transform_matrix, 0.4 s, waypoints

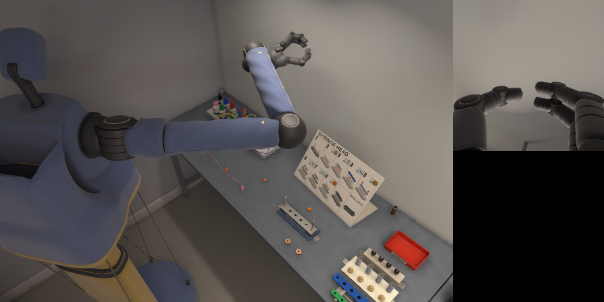R 755 -816 718, 45 -89 9, 78 44 45, 20, tips 0 -22 159, 15 20 160, -15 20 160. Base. Camera -585 -845 1402, 67 24 -70, 23 -97 -10
matrix: 0.442 0.777 0.448 0.755 0.133 0.437 -0.889 -0.816 -0.887 0.453 0.090 0.718; gripper: 0.020; thumb: 0.000 -0.022 0.159; index: 0.015 0.020 0.160; middle: -0.015 0.020 0.160
base: 0.000 0.000 0.000

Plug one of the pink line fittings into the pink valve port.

matrix: 0.547 0.681 0.487 0.791 0.475 0.226 -0.851 -0.744 -0.689 0.696 -0.200 0.612; gripper: 0.019
